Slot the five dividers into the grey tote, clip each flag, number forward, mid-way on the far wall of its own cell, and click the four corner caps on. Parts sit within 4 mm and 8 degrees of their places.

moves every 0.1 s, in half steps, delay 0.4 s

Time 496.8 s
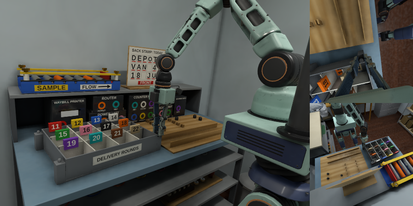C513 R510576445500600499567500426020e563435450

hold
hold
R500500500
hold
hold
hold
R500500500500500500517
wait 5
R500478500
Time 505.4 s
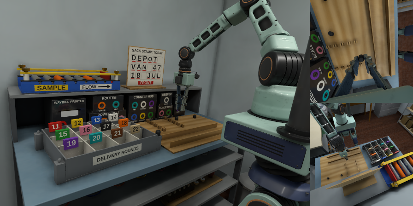C513 R536564503500600500567500426021e594439465

R432500415
R433500417
R433500417
R433500417
R433500417
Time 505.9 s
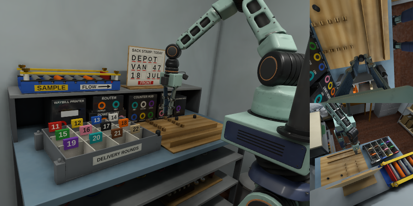C513 R517564479500600500567500426021e580435459

R432500415
R435500416
R433500417e448514478
R432500415e448516478
R432498415e445518473
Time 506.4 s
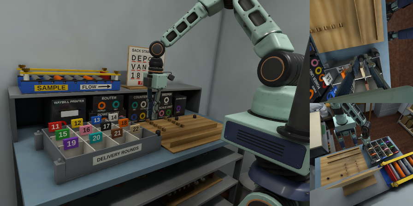C513 R498564456501600500567499426021e564436452

R433500417
R432500415499500503500
R432500415
R435498416
R432500415
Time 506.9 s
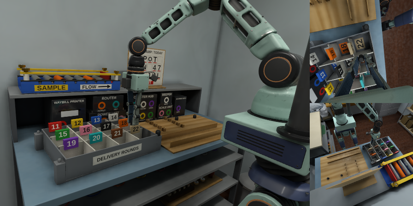C513 R479564432501600500567499426021e549441445

R432500415
R432500415
R434500414
R434500414e449548450
R433500417
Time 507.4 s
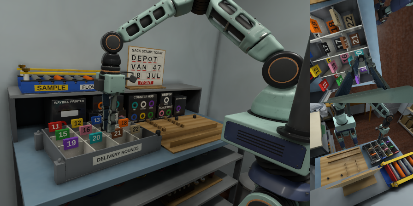C513 R460564409500600499567499426021e533449433

R437500424
R448502433
R463510453
R477520472
R489526486
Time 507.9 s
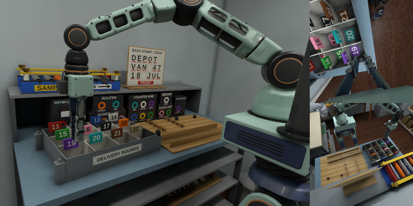C513 R442564386501600500567499426021e519462418

R495524496
R499516498
R500504500
hold
hold
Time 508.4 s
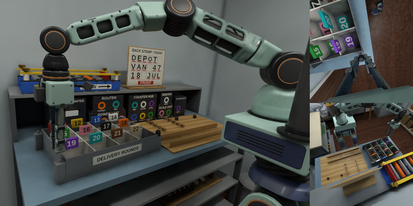C513 R436569379500600500567500426021e514470411

hold
R501508502
R502514503499498498500
R502516503
R501512502500500500500
R500512500
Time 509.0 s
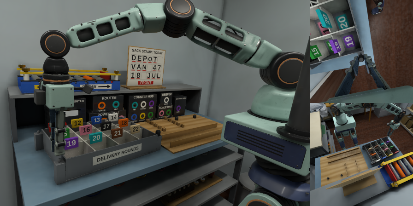C513 R437570379500600499567500426021e514471411

R500512500
R500510500
R500510500
R500508500
R500504500
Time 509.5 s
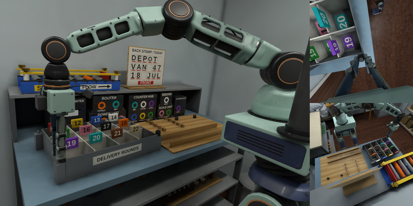C513 R437574379500600499568499426021e513473411

R500502500
hold
R500500500
hold
R500500500500500500511
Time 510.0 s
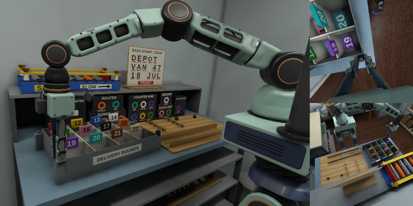C513 R437576379500600499568499426021e513473411

R500500500
hold
hold
R500498500
R500490500
R500482500
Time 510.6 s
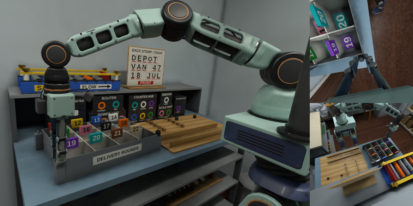C513 R437576379500600499568499426032e513473411

R500478500
R499478498
R499486498
hold
hold
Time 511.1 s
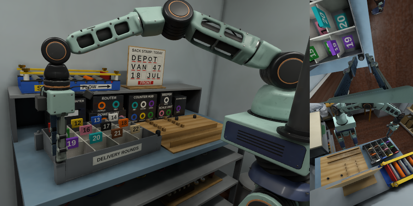C513 R437572379500600499568499426032e513472411

R500500500500500500468
hold
hold
hold
hold
hold
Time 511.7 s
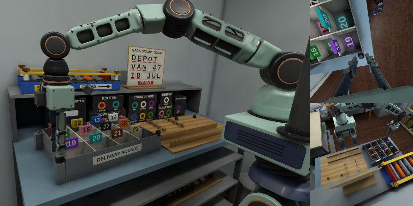C513 R437570379500600499568499426028e514471411

R500502500
R500508500
R500516500
R500520500
R500520500
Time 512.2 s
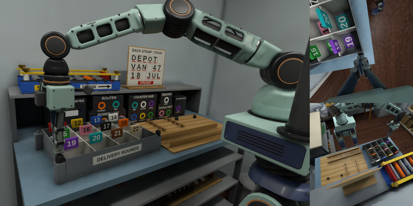C513 R437570379500600499568499426000e514471411

R500528500
R500536500
hold
R500536500
hold
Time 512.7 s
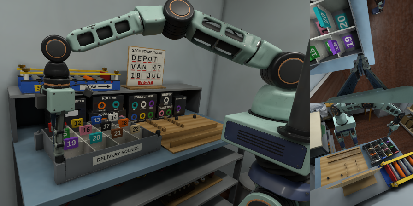C513 R437572379499600499567500426000e513472411

hold
R500520500
R500506500
R500496500
R500490500500500500531
R500490500
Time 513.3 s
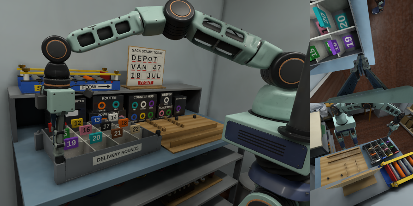C513 R437573379500600499568500426000e513472411

hold
hold
hold
hold
hold
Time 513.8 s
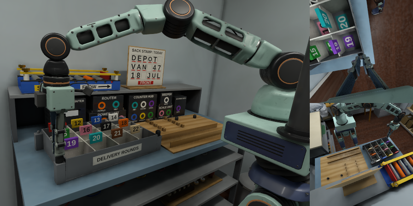C513 R437571379500600499568499426024e514471411

R500508500
R500516500
R500520500
R500518500
R500514500
R500510500
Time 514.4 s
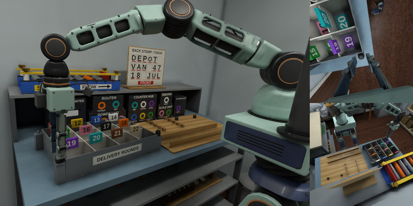C513 R437573379500600499568499426037e513472411

hold
hold
R500500500500500500463
hold
hold
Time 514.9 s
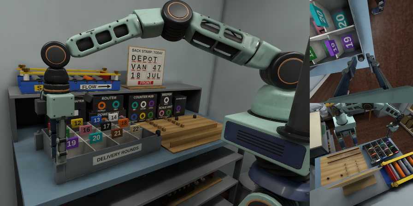C513 R437576379500600499568499426037e513473410

hold
hold
hold
hold
hold
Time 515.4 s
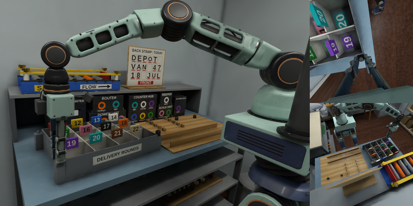C513 R437576379500600499568499426021e513474410

R500498500
R500496500
R500494500
hold
hold
R500500500
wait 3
R500498500500500500516
hold
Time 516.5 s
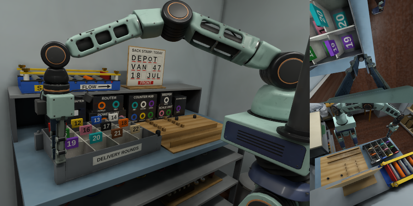C513 R437576379500600499567499426021e513474410

hold
hold
hold
hold
R500478500
R505456504
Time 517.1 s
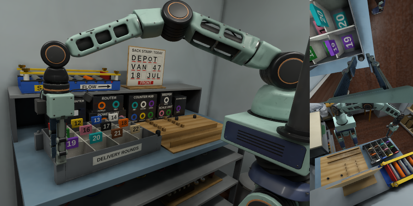C513 R437576379500600499568499426037e513473410

R518446524
R534456550
R550474570
R560492583
R564500590
R565500591
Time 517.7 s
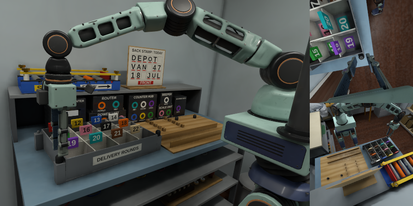C513 R439567383500600500568500426037e517464415

R563500588e549464559
R563500588e550470556
R563502588
R563500588
R564500590
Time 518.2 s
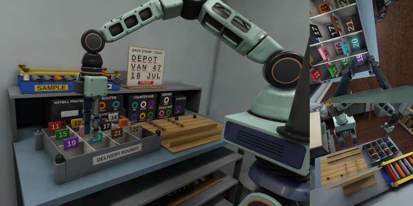C513 R456565406499600499568500426037e531450432

R564500590
R563500588
R563500588
R564500590
R564500590
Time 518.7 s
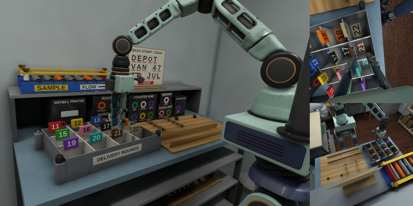C513 R474565431499600499568500426037e546442444

R563500588e553494535
R564502590e553498535
R564502590e550498530
R563500588e549500525
R563500588e549502525
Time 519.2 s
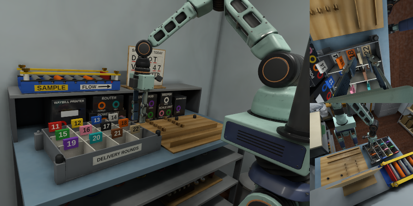C513 R491565455499600499568500426037e561438453

R563500588e547504525
R564500590e547508525
R563500588e544510524
R563500588e544512524
R563500588e541516524
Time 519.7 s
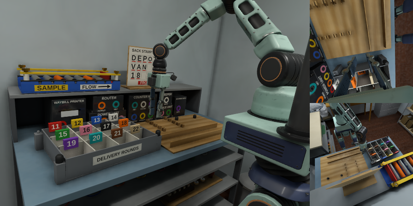C513 R509565480499600499568500426037e576439461

R564502590e539518525
R564500590e539520525
R564500590e537524524
R564500590e534528523
R563500588e532530525
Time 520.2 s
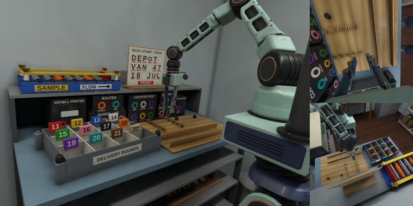C513 R527565504500600499568499426037e588443468

R563500588e531532526
R563500588e525536524
R564500590e522542527
R563500588e519544526
R560500587e514548526
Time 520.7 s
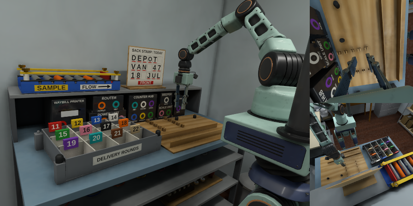C513 R546565531499600499568499426037e598451475

R562500591e508558528
R561504589
R558518584
R551534577
R534556550
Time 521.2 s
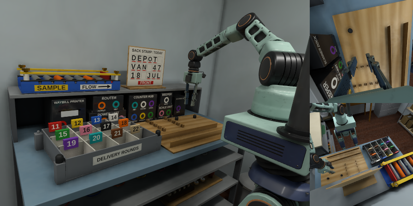C513 R562565553499600499568499426037e603465483

R516566525
R505556511
R499538506
R498518501
hold
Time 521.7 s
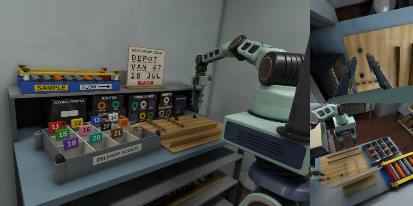C513 R576575572499600498567499426037e599487490

hold
hold
hold
R500514500
R498528501
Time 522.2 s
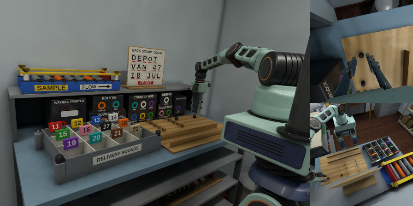C513 R576582572500600499567500426037e598490490

R498534501
R501532502
R503528501
R500524500
R500512500
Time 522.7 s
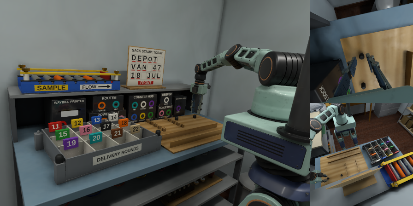C513 R576587573500600499567500426037e598494491

R500504500
hold
hold
R500500500500500500463
hold
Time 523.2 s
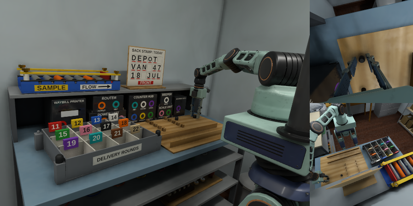C513 R576591573500600499567500426037e597497491

hold
hold
hold
hold
hold
hold
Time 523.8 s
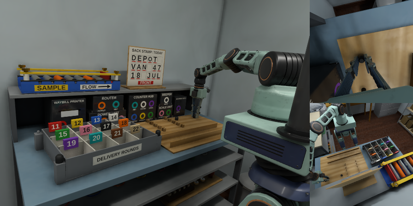C513 R576591573500600499567500426021e597497491

R500482500
R500460500
R500436500
R499420498
R488410489
R473410479
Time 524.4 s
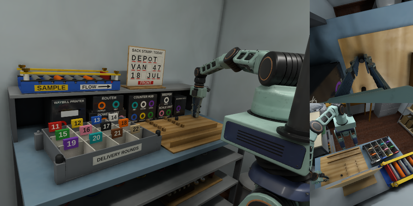C513 R576587573500600500567500426021e598494491

R450436463e503434482
R431466447e500438481
R419488440e490446480
R416496439e480458484
R415500438e476466485
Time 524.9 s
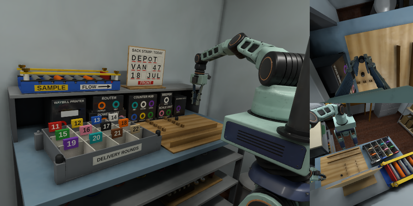C513 R570566568500600500567500426021e599476487

R415500438
R417500437
R418500438
R416500439
R415500438
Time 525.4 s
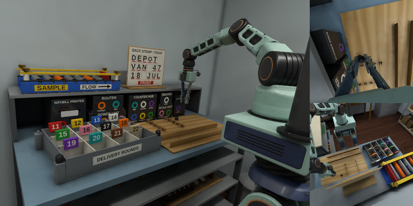C513 R547564551500600500567500426021e594464483

R416500439
R418500438
R417500437
R415500438e456500487
R416500439
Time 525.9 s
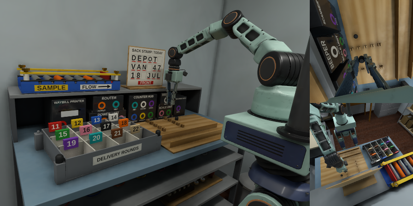C513 R524564534500600500568500426021e582459478

R416500439
R416500439
R415500438
R417500437
R418500438
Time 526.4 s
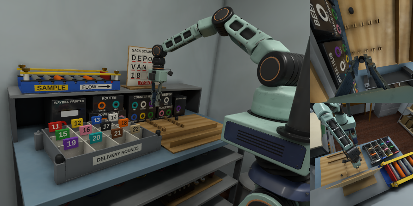C513 R501564517500600500567500426021e569458474

R420500442
R428500446
R444506457
R460512471
R476520485
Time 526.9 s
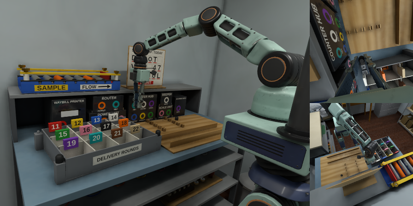C513 R478564500500600499567499426021e553461468

R488526493
R494526499e498518508
R499524498
R502516499
hold
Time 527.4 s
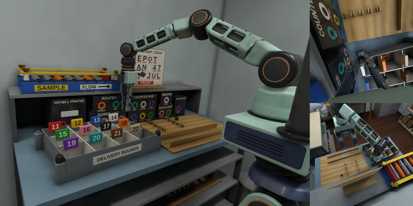C513 R468568493500600499567499426021e545466464

hold
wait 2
R501502502
R502504503
R503506501
R502508499
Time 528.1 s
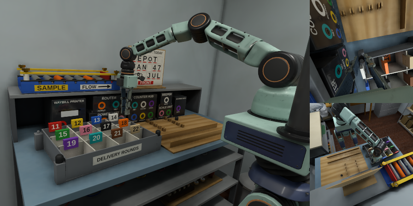C513 R468571493500600499567500426021e545468466

R500512500
R500512500
R500512500
R500510500
R500508500
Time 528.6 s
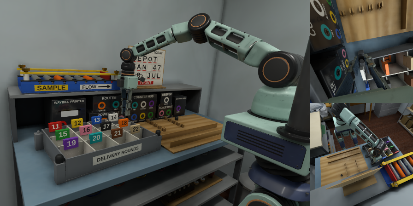C513 R468573493500600499567500426021e545469466

R500504500
hold
hold
R500500500500500500511
hold
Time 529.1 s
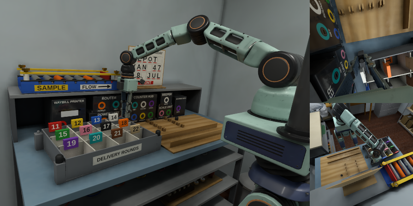C513 R468576493500600499568500426021e544470466

hold
hold
R500498500
R500490500
R499482498
R499478498
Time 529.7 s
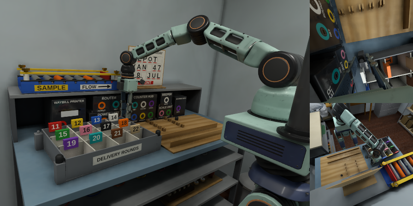C513 R468576493500600499568500426032e544470466

R499478498
R500486500
hold
hold
R498500501500500500468
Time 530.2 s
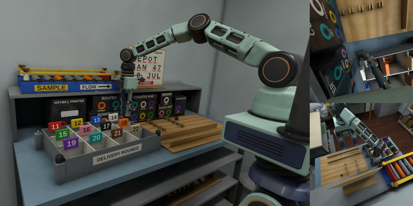C513 R468572493500600499568500426032e545468465

hold
hold
hold
hold
hold
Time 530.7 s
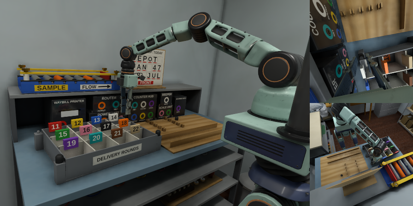C513 R468571493500600499567500426022e545468465

R500504500
R500512500
R500520500
R500520500
R500526500
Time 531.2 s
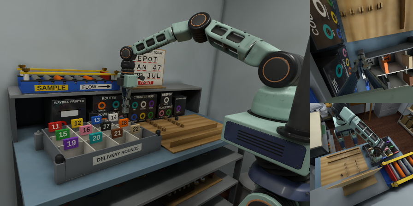C513 R468571493500600499567500426000e545468465

R500534500
R500538500
hold
hold
hold
